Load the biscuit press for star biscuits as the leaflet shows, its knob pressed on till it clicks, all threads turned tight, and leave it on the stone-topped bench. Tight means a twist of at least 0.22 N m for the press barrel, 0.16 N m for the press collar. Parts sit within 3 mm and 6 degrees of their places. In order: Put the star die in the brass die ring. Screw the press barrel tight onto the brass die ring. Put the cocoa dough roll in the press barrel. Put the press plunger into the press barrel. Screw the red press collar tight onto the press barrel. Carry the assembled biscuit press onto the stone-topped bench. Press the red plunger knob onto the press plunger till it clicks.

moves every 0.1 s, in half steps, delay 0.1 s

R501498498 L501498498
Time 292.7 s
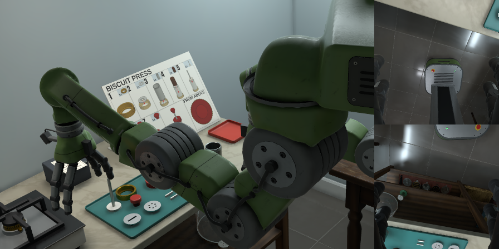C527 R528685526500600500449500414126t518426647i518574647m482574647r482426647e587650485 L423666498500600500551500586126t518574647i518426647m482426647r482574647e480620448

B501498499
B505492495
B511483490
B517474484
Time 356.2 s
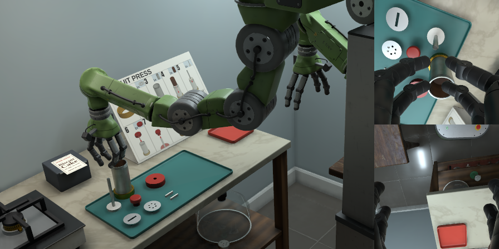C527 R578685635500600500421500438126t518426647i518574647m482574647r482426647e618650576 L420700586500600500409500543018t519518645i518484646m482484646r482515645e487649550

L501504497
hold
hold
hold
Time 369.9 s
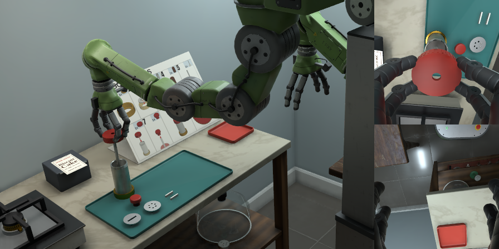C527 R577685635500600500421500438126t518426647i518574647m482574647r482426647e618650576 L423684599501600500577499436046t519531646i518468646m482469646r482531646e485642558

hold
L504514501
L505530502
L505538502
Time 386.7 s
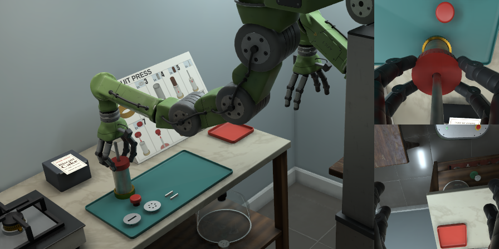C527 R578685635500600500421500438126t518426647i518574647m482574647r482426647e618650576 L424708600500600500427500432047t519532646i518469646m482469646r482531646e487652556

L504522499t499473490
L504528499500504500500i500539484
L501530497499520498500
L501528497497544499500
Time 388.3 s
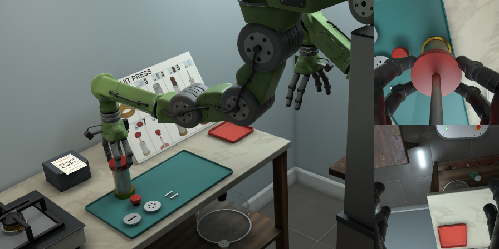C527 R578685635500600500421500438126t518426647i518574647m482574647r482426647e618650576 L424709600499600500462500592046t520531645i518468645m482469645r482530645e487647557

L502526495499606498500
L504526494499604498500
L507528495499586498500
L505526496499564498500
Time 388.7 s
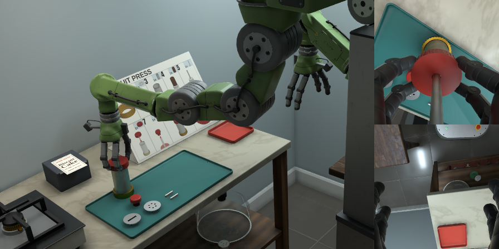C527 R578685635500600500421500438126t518426647i518574647m482574647r482426647e618650576 L423709600499600500525500597046t520531645i518468645m482469645r482530645e487644556

L505526496497538499500
hold
hold
hold
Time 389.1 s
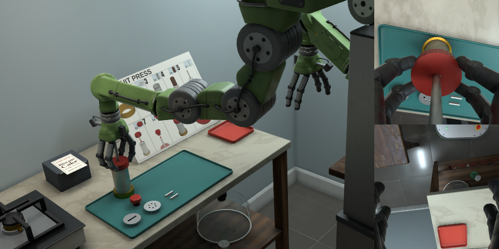C527 R578685635500600500421500438126t518426647i518574647m482574647r482426647e618650576 L424709600499600500559501581046t520531645i518468645m482469645r482530645e487644556

L504510494t499486497i500521495m500521495r500480495
L504496494t500499500i500501500m500501500r500499500
L503494497499502498500t500501500i500499500m500499500r500501500
Lt500501500i500499500m500499500r500501500
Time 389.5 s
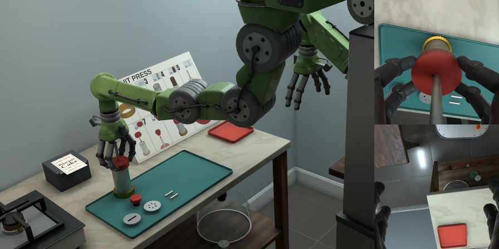C527 R578685635500600500421500438126t518426647i518574647m482574647r482426647e618650576 L424709600500600500559501581048t520532646i518468646m482468646r482531646e487644556

L505496496t500501500i500499500m500499500r500501500
L505496496500494500500t500502500i500498500m500498500r500501500
L503496497500466500500t499505500i500495500m500495500r500505500
L502498499500436500500t498501501i500499501m500502501r500502501
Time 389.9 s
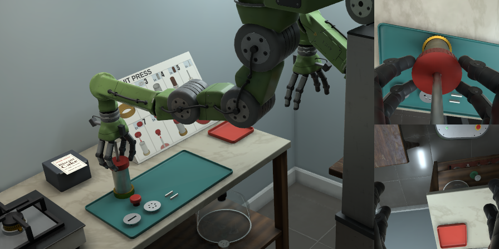C527 R578685635500600500421500438126t518426647i518574647m482574647r482426647e618650576 L424708600500600500559500581053t520535646i518465646m482466646r482534646e488643556

L502500499501418502500t499500501m500504501
L502500499500420500500t499500501i500500501r500500501
L502498499500448500500m500505500
L501498497t500499500i500501500m500502500
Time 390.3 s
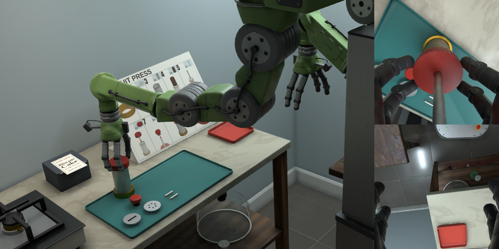C527 R578685635500600500421500438126t518426647i518574647m482574647r482426647e618650576 L424708600500600500512500599058t519537647i518464647m482468647r482536647e488645556

Lt500488498i500517497m500516496r500483497
L502500499t500476494i500534490m500531489r500467490
L502506499t500468489i500542483m500541481r500457482
L502514499i500539484r500459483
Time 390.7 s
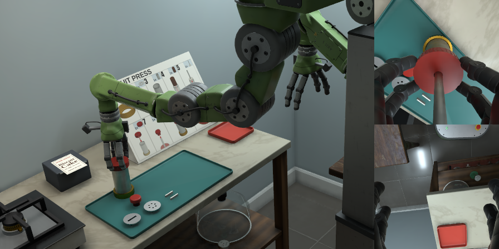C527 R578685635500600500421500438126t518426647i518574647m482574647r482426647e618650576 L424708600500600500503500600051t519535647i518468646m482471646r482534646e488646556

L501522497r500461484
L501528497500504500500i500539484m500540482r500462485
L501528497499532498500t499472491m500539483
L501528497499564498500
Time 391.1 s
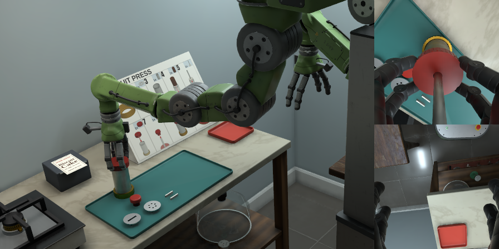C527 R578685635500600500421500438126t518426647i518574647m482574647r482426647e618650576 L424709600499600500504500600048t520533646i518469646m482472645r482531645e487646556

L501528497499582496500
L504528499499582496500
L504528501499554496500
L506528500
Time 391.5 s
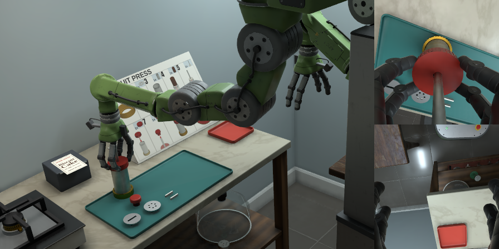C527 R578685635500600500421500438126t518426647i518574647m482574647r482426647e618650576 L423709600499600501550500586048t520533646i518469645m482472645r482531645e487644556

L506528500499506498500
hold
hold
L509502501
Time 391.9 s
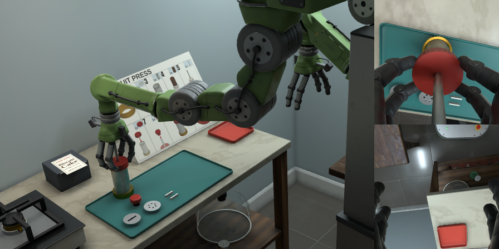C527 R578685635500600500421500438126t518426647i518574647m482574647r482426647e618650576 L423709599498600501557500582048t520533646i518468645m482472645r482531645e487645556

L515478505
L532450518
L555428533500502500500
L583430542e542478510
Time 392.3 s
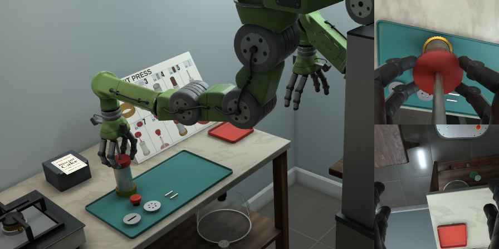C527 R577685636500600500421500438126t518426647i518574647m482574647r482426647e618650576 L426706601500600500558500581048t520533646i518469646m482472646r482531645e489644556

L597442545
L601458550r500461484
L599472556
L597484556
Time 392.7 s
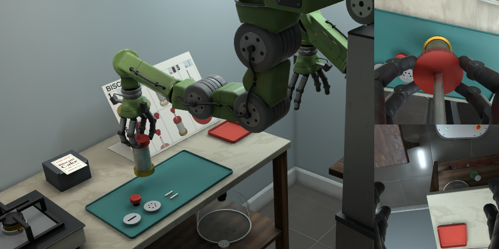C527 R578685635500600500421500438126t518426647i518574647m482574647r482426647e618650576 L444695610499600500558500581048t520533646i518469646m482472646r482531645e499642557

L597488556
L599492556
L600492553
L601496551
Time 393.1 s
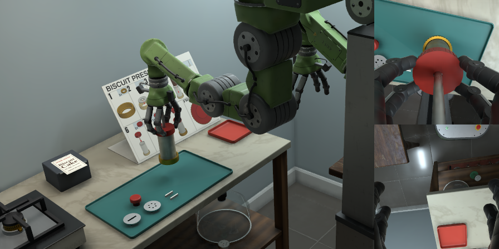C527 R577685636500600500421500438126t518426647i518574647m482574647r482426647e618650576 L464693622500600500558501581048t520533646i518469646m482472646r482531645e508643560

L601502551
L600508553
L596510554
L596514553
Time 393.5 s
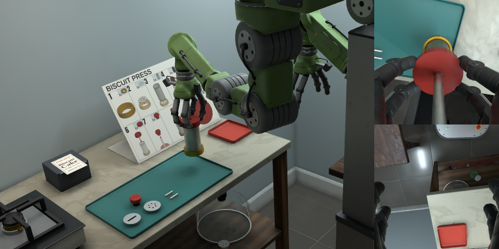C527 R578685635500600500421500438126t518426647i518574647m482574647r482426647e618650576 L484694633500600499558501581048t520533646i518469646m482472646r482531645e516645564

L594520549
L583532542
L567540531
L538542518
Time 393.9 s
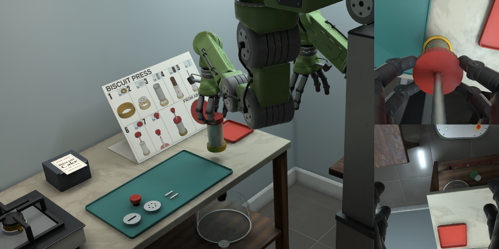C527 R578685636500600500421500438126t518426647i518574647m482574647r482426647e618650576 L503700644500600499558501581048t520533646i518469646m482472646r482531645e522647570

L512538504
L499528496
L497518497
hold
